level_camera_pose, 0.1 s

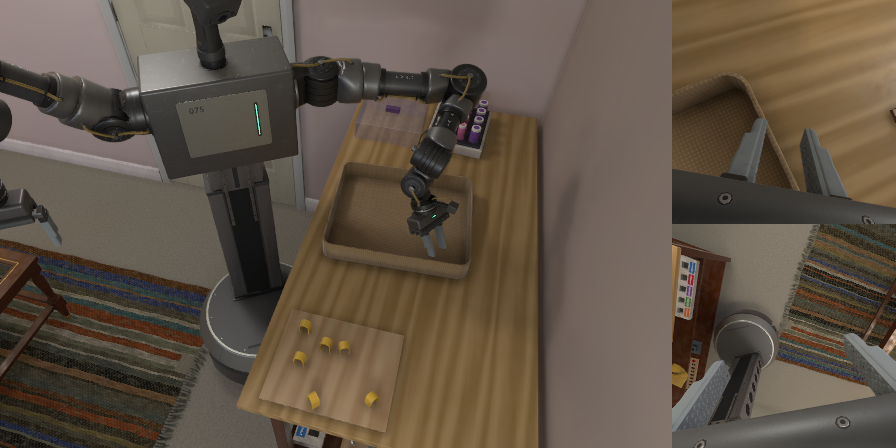R -590 723 574, 0 100 0, -96 0 -29, 110. L 285 1058 837, 33 87 -38, -76 0 -65, 34. Base. Camera 1194, 0 75 66, 100 -1 0
R353681394500600500404500471110 L571764459533587462424500435034 B500500500

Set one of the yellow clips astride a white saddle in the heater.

L559764450527587458416500445034
